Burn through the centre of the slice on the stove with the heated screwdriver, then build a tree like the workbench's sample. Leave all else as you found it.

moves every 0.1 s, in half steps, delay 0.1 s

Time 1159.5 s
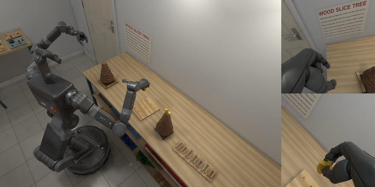C549 R500758486515596523550473582009t515536624i523560625m506559624r489543556l478542550e461767397 L367725592533592477443500418020t515478624i515429626m507457574r490460566l478461560e274724560

R410448544502464500500
R410450544502464500500
R412448546502464502500
R412448546500464502500e528448532
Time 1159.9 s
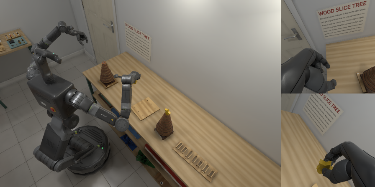C549 R481748496508596526527473592009t515536624i523560625m506559624r489543556l478542550e467758400 L367725592533592477443500418020t515478624i515429626m507457574r490460566l478461560e274724560

R412448546500464502500e526464551
R410448546502464500500e523484575
R410446548502464500500
R412448546502464502500
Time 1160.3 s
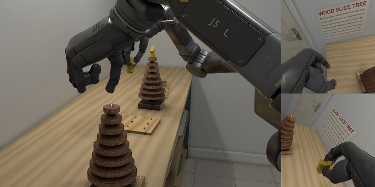C515 R495543508478596484424473441009t515536624i523560625m506559624r489543556l478542550e560556573 L484532382499592540600500504020t515478624i515429626m507457574r490460566l478461560e565530328

R518446401497464500500
R519448402499464501500
R519448402500464500500
R518452409500466500500
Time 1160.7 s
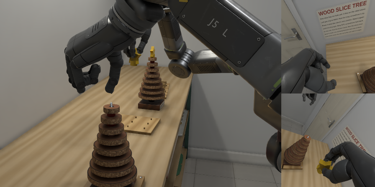C515 R498533490483596479440473425009t515536624i523560625m506559624r489543556l478542550e546554564 L483531382499592540600500504020t515478624i515429626m507457574r490460566l478461560e565530328

R515458420499472501500
R513466437497478500500
R508480466499486499500
R505492489
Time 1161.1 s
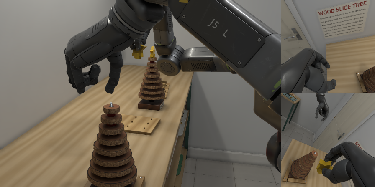C515 R501525474487596476455473415009t515536624i523560625m506559624r489543556l478542550e533549551 L483532382499592540600500504020t515478624i515429626m507457574r490460566l478461560e565530328

hold
hold
hold
hold
